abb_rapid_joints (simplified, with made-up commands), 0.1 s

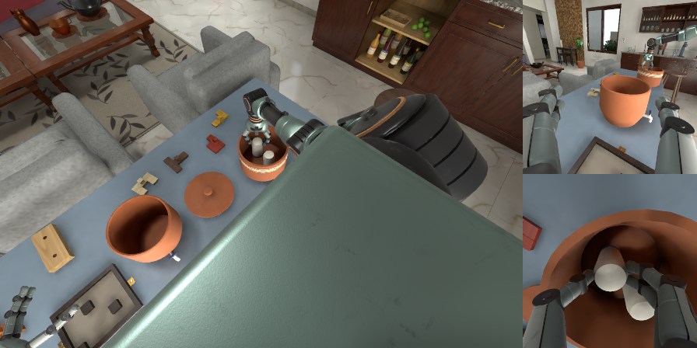R joints 25 23 47 22 -75 120, 508 -459 126, 0 0 -100, -72 -69 0, 42, tips 0 -30 145, 12 29 146, -12 29 146. L joints 23 31 19 -64 96 142, 487 352 246, 45 -89 -9, -89 -45 2, 126, tips 0 75 145, 12 -74 147, -12 -74 147. Torso joints 913. Base. Camera 98 -47 915, 32 -34 -88, -73 -68 0
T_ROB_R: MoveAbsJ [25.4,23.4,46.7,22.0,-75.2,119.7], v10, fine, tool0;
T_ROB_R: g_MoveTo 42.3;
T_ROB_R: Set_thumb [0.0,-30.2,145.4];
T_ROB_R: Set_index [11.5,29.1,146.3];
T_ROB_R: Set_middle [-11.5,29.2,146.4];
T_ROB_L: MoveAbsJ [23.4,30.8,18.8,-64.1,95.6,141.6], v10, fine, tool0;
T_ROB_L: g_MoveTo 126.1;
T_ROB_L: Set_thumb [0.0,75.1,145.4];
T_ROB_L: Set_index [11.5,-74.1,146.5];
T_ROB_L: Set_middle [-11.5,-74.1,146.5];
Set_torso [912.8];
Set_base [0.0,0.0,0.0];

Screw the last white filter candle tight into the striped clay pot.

T_ROB_R: MoveAbsJ [25.2,23.4,46.9,22.0,-75.2,148.0], v10, fine, tool0;
T_ROB_R: g_MoveTo 27.2;
T_ROB_R: Set_thumb [0.0,-16.5,141.7];
T_ROB_R: Set_index [11.5,20.0,144.3];
T_ROB_R: Set_middle [-11.5,17.9,143.8];
T_ROB_L: MoveAbsJ [23.5,30.8,18.7,-64.1,95.7,141.5], v10, fine, tool0;
